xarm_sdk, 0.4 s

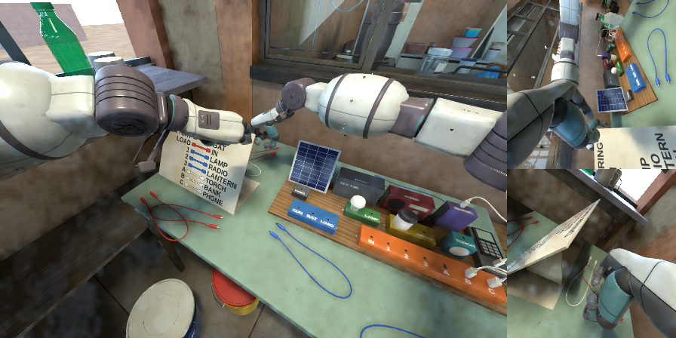R 846 61 158, -1 -1 -100, 50 86 -1, 9, tips 24 37 133, 26 79 136, 9 54 93. L 642 119 307, 72 -5 -69, -5 99 -13, 11, tips 22 -36 153, 24 -81 155, 9 -54 92. Base. Camera 232 11 575, 75 10 -66, 14 -99 0
right.set_servo_cartesian([845.6, 60.8, 157.8, -179.5, -0.2, 149.8])
right.set_gripper_position(62)
right.move_thumb(24.3, 37.5, 132.9)
right.move_index(26.3, 78.8, 135.7)
right.move_middle(8.6, 54.1, 93.3)
left.set_servo_cartesian([642.2, 118.6, 306.6, -169.5, 45.6, -169.5])
left.set_gripper_position(80)
left.move_thumb(21.7, -35.8, 153.0)
left.move_index(23.6, -80.8, 154.7)
left.move_middle(8.9, -54.0, 92.5)
base.move(0.0, 0.0, 0.0)

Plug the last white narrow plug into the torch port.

right.set_servo_cartesian([850.9, 65.6, 72.9, -180.0, 0.4, 145.6])
right.set_gripper_position(60)
right.move_thumb(24.2, 37.7, 132.0)
right.move_index(26.2, 78.7, 135.4)
right.move_middle(7.8, 54.2, 93.1)
left.set_servo_cartesian([642.0, 118.6, 306.0, -169.4, 45.5, -169.5])
left.set_gripper_position(82)
left.move_index(23.2, -81.1, 154.7)
left.move_middle(8.9, -54.0, 92.6)
base.move(-0.1, 0.0, 0.0)
